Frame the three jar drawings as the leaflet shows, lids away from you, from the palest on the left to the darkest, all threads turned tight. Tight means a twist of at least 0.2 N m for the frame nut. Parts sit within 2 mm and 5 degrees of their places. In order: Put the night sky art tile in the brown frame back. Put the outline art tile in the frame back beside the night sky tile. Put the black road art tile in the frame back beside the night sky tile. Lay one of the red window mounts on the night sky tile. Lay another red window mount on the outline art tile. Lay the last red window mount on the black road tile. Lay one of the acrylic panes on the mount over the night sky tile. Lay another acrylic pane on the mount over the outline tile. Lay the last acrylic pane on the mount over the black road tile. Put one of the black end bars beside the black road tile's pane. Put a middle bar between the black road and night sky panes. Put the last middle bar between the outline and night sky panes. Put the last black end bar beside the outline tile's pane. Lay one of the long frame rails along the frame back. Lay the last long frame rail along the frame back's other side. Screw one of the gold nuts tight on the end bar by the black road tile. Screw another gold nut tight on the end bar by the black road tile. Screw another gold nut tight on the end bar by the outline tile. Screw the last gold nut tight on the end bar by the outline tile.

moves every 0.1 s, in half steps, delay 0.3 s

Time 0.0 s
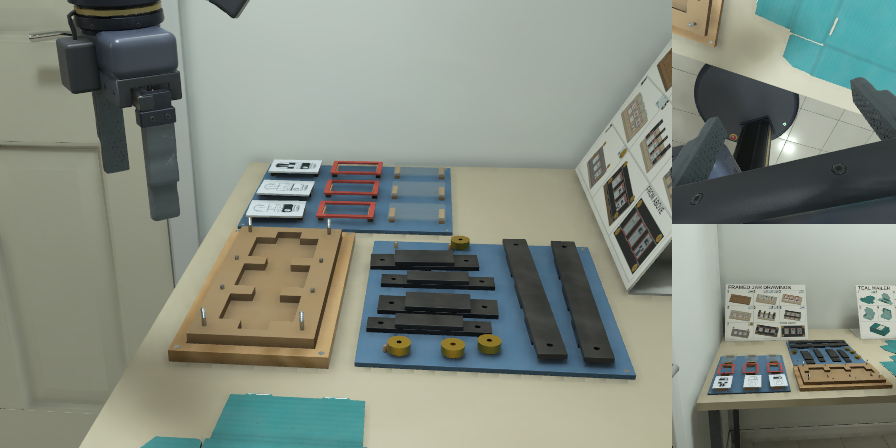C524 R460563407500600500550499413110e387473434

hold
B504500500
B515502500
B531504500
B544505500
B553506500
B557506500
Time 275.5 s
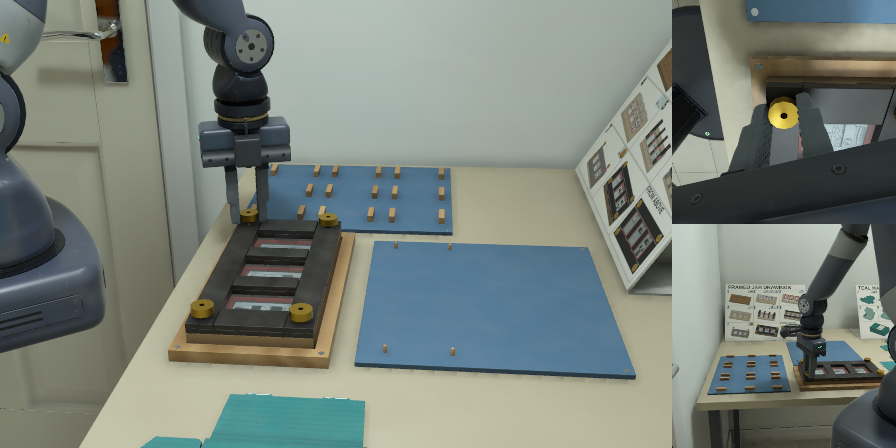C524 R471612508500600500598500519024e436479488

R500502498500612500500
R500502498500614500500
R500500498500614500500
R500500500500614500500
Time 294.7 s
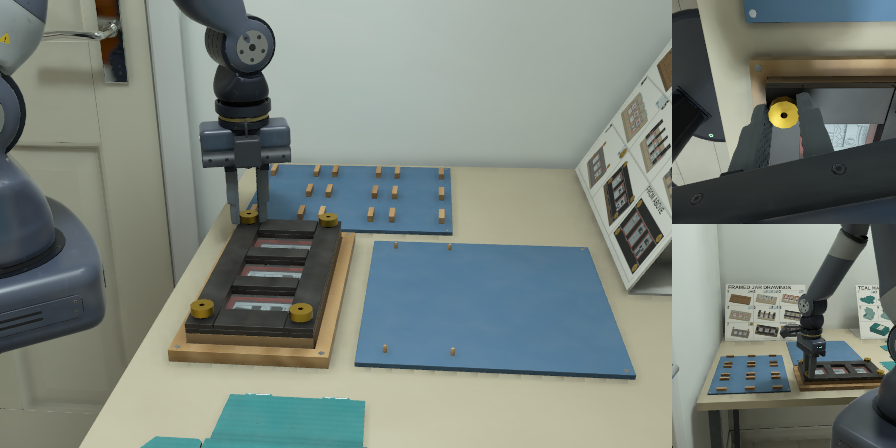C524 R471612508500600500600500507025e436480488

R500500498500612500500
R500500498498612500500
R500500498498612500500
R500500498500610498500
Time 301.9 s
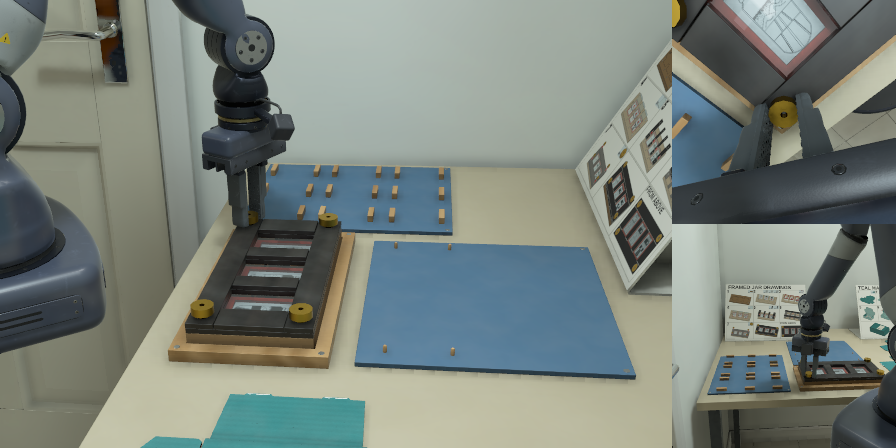C524 R471612508500600500432500427024e436480488

R500498498500536500504
R500498498500532500500
R500498498500530500500
R500498498500528500500
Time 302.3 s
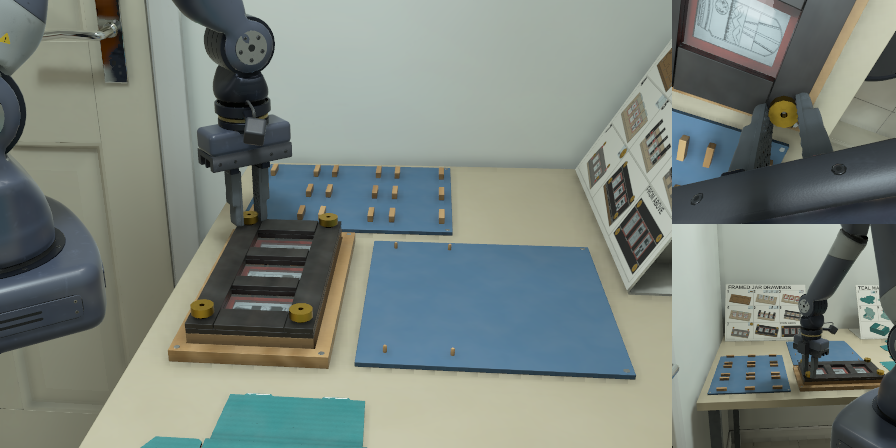C524 R471612508500600500412500453024e436480488

R500498498500528500500
R500498498500532500500
R500498498500536500500
R500498498498538500500
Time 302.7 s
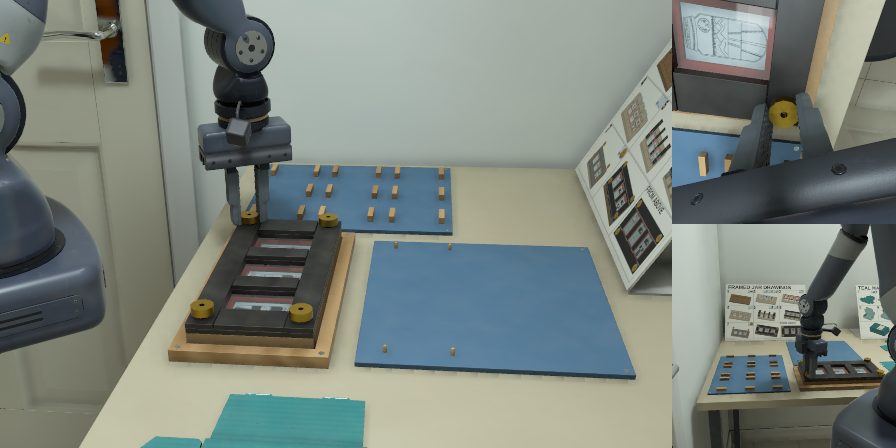C524 R471612508500600500404500473024e436480488

R500498498498538500500
R500498498500538500500
R500498498500536500500
R500498498500534500500
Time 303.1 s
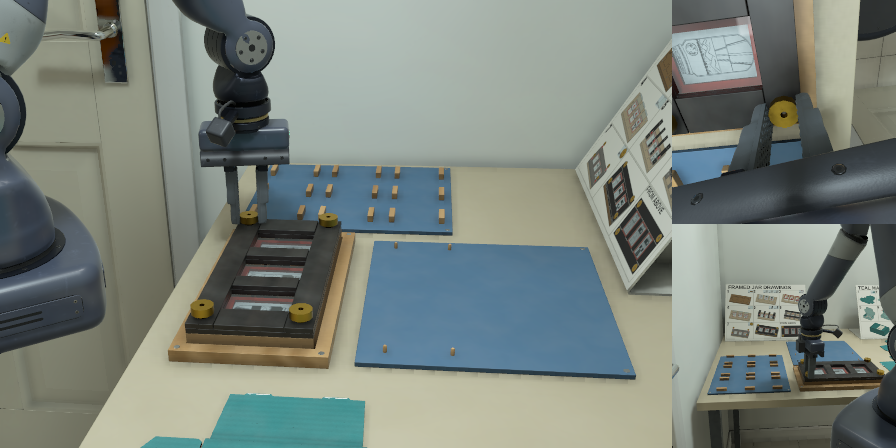C524 R471612508500600500400500500024e436480488

R500498498500532500500
R500498498500526500500
R500498498500522500500
hold
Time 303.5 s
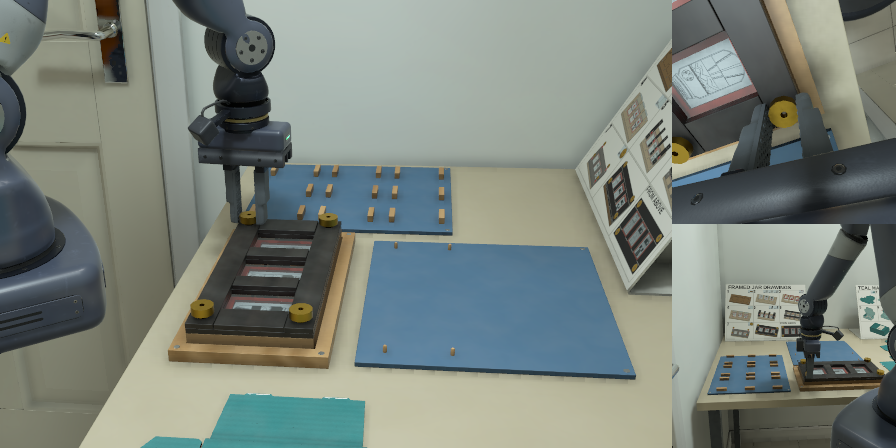C524 R471612508500600500403500524024e436480488

R500498498500504500500
hold
hold
R500498498500484500510
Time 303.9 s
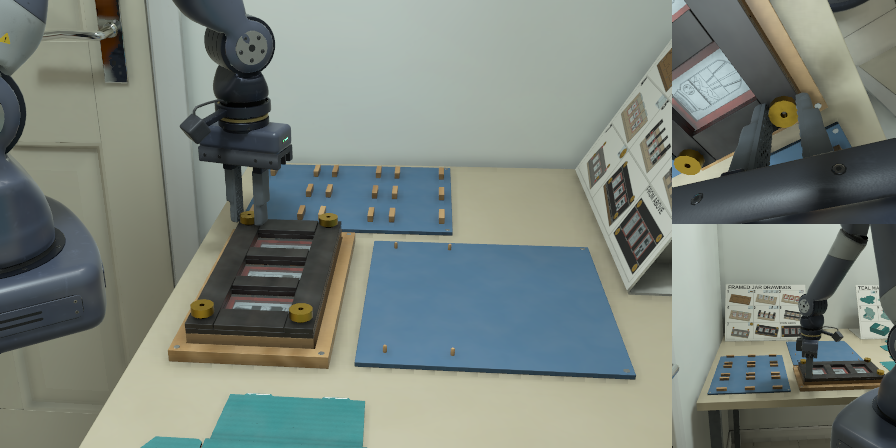C524 R471612508500600500407500536024e436480488

R500498498500464500506
R500498500500446500500
R498500500500434500500
R498500498500440500500
R500500498500458500487
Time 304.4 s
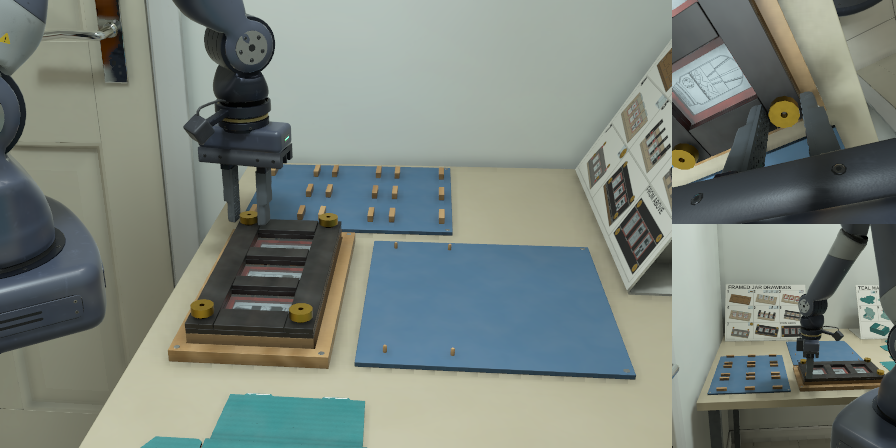C524 R471612508500600500402500519030e436479488

R500498500500488500500
R500500500500516500500
R500500500500528500500
R500500500500530500500
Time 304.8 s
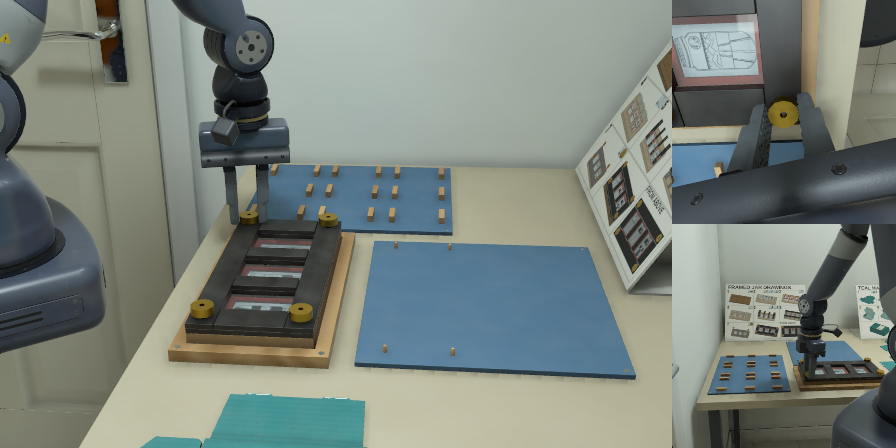C524 R471612508500600500401500483024e436479488

R500500500500534500500
R500500500500538500500
R500500500500538500500
R500500500500540500500
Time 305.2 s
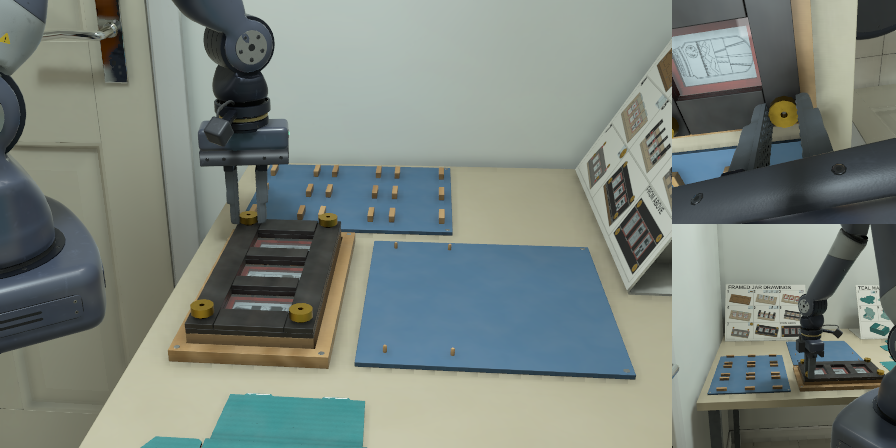C524 R471612508500600500400500502024e436480488

R500500500500538500500
R500500500500536500500
R500500500500536500500
R500500500500534500500
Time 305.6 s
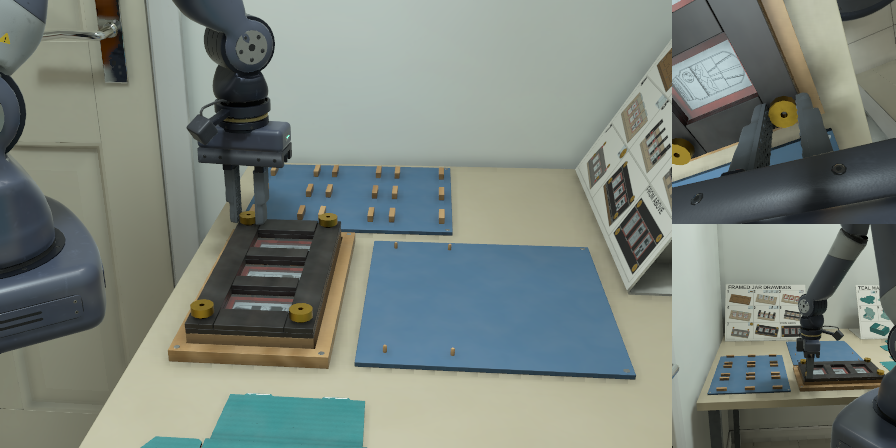C524 R470612508500600500403500526024e436480488

R500500498500528500500
R500500498500524500500
hold
R500500498500506500500
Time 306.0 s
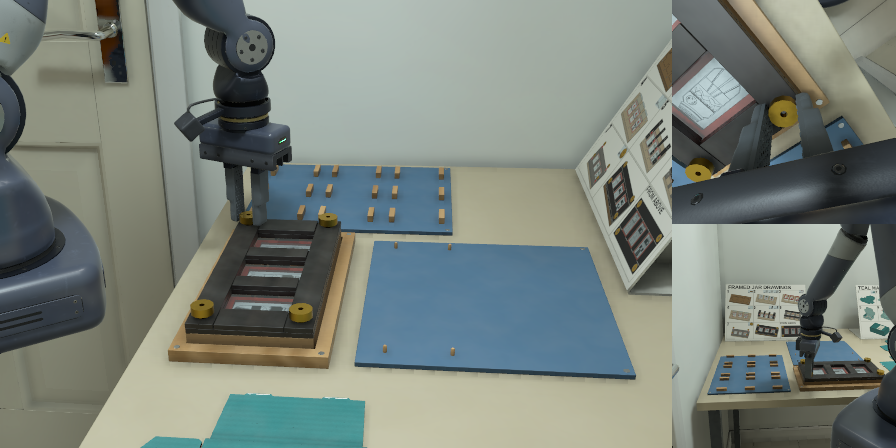C524 R471612508500600500414500552024e436480488

hold
hold
R500498500500502500510
R500498500500500500508
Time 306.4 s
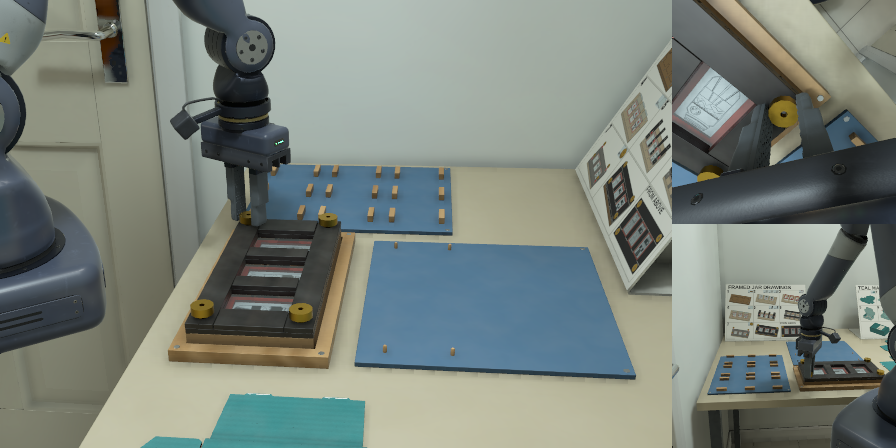C524 R471612508500600500419500559024e436480488

hold
R500500498
R500498498
R500486498
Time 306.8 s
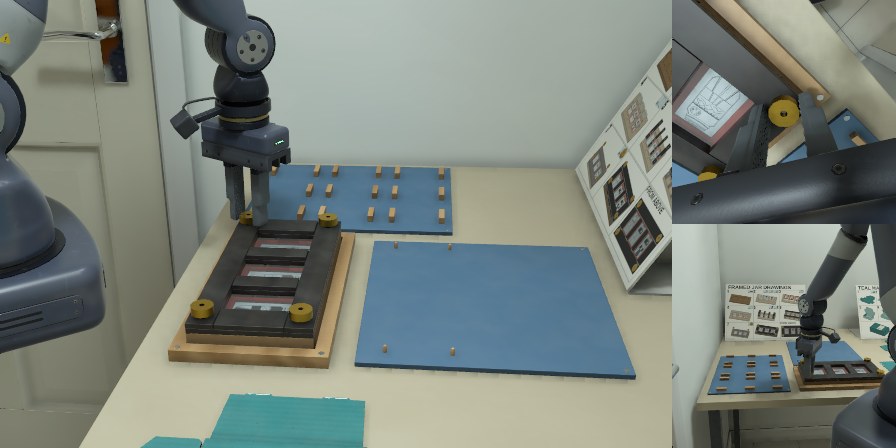C524 R471612508500600500419500559032e436480488

R500470498500502500513
R500444500
R500422500500500500500
R498418498
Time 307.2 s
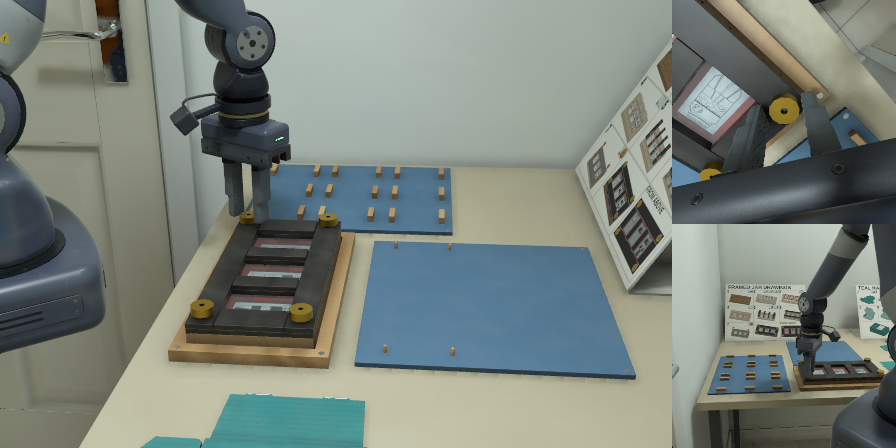C524 R471610508500600500419500559032e435479488

R500426498
R500446500
R500466500
hold
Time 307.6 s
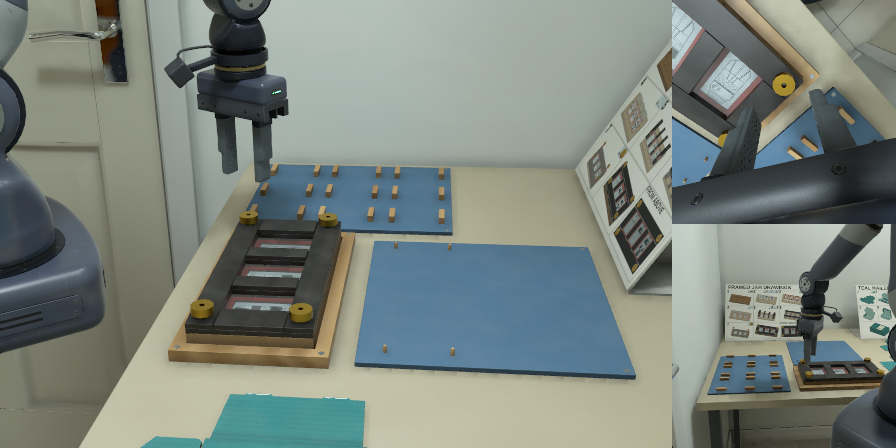C524 R470593508500600500419500559045e420473479

R500496498
hold
hold
hold
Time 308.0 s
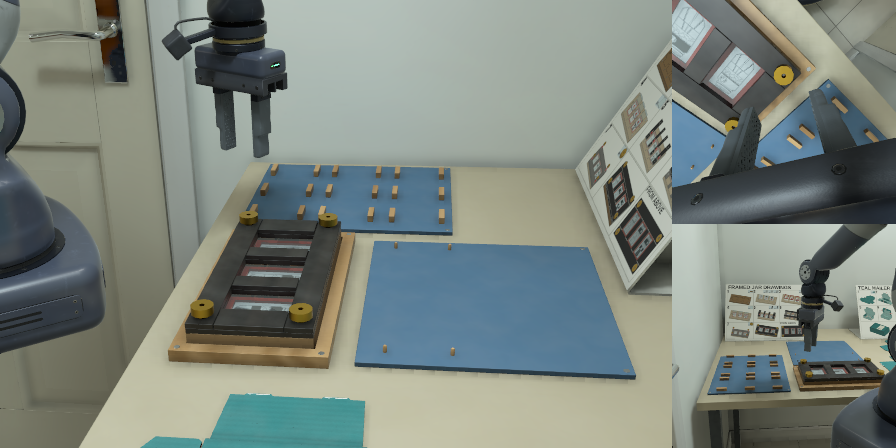C524 R470589508500600500419500559045e417472478

hold
hold
R500500500
hold
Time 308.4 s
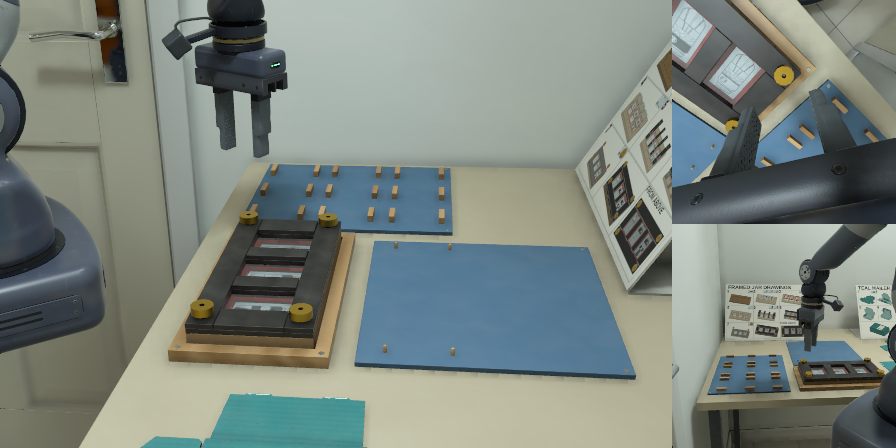C524 R470588508500600500419500559045e417472478

hold
hold
hold
hold
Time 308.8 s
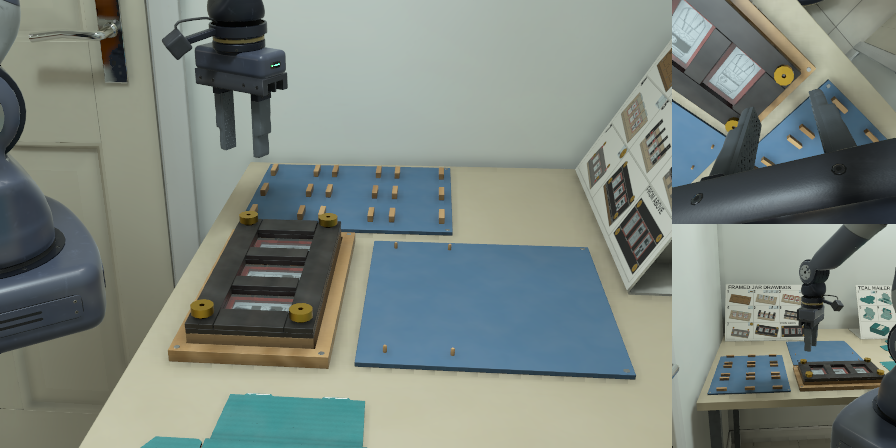C524 R470589508500600500419500559045e417472478

done
